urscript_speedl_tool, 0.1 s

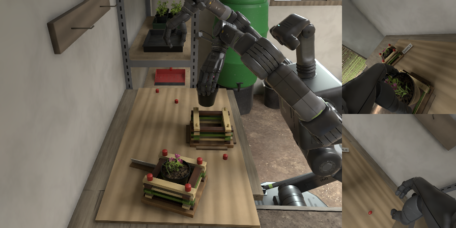R 14 396 1213, 0 100 0, -98 0 -22, 35, tips 15 22 124, 24 72 125, 6 72 126, -10 40 67, -21 39 60. L 133 500 995, -1 100 0, 51 0 86, 85, tips 15 3 125, 21 -96 126, 4 -96 125, -13 -93 122, -28 -95 107. Base. Camera 709, -1 53 85, 100 2 0

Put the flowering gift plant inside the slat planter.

speedl(in_tool([0.000, 0.000, 0.000, 0.00, 0.00, 0.00]), a=5) # right
rq_move(162) # right
set_thumb([0.000, 0.000, 0.000]) # right
set_index([0.000, 0.000, 0.000]) # right
set_middle([0.000, 0.000, 0.000]) # right
set_ring([0.000, 0.000, 0.000]) # right
set_little([0.000, 0.000, 0.000]) # right
speedl(in_tool([-0.083, -0.113, 0.016, -0.01, 0.01, -1.13]), a=5) # left
rq_move(71) # left
set_thumb([0.000, 0.000, 0.000]) # left
set_index([0.000, 0.000, 0.000]) # left
set_middle([0.000, 0.000, 0.000]) # left
set_ring([0.000, 0.000, 0.000]) # left
set_little([0.000, 0.000, 0.000]) # left
set_base([0.000, 0.000, 0.00])
